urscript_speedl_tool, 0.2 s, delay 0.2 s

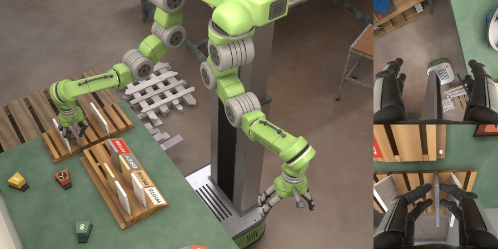R -495 1359 1240, -7 99 12, -85 1 -52, 14, tips 19 -15 146, 18 15 147, -18 17 146, -18 -15 147. L 257 1230 798, 0 100 0, -99 0 -14, 126, tips 18 74 147, 18 -74 147, -18 -74 147, -18 74 147. Base. Camera 1447, -3 73 68, 100 4 0

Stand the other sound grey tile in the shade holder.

speedl(in_tool([-0.001, 0.002, 0.010, 0.00, 0.00, 0.00]), a=5) # right
rq_move(253) # right
set_thumb([0.000, 0.000, 0.000]) # right
set_index([0.000, 0.001, -0.001]) # right
set_middle([0.000, -0.011, 0.000]) # right
set_ring([0.000, 0.014, 0.000]) # right
speedl(in_tool([0.000, 0.000, 0.000, 0.00, 0.00, 0.00]), a=5) # left
rq_move(0) # left
set_thumb([0.000, 0.000, 0.000]) # left
set_index([0.000, 0.000, 0.000]) # left
set_middle([0.000, 0.000, 0.000]) # left
set_ring([0.000, 0.000, 0.000]) # left
set_base([0.000, 0.000, 0.00])
